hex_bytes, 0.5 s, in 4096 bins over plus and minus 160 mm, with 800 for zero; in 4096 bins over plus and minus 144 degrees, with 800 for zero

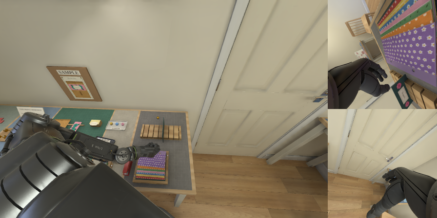R 527 197 -1, 0 100 0, 54 0 84, 81, tips 13 -10 103, 18 89 104, 3 90 105, -11 90 102, -24 88 86. L -56 637 337, 29 42 86, -89 -22 40, 14, tips 13 -26 104, 20 -53 105, 5 -52 105, -9 -34 55, -18 -33 50. Base. Head 33 46. Camera 740, 0 72 69, 100 0 0

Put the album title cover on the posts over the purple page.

7FC80480280080080000080080080080080080080080080080080080080080080072D7049DB79587A703D27800800800800800800800800800800800800800800800800800800800800
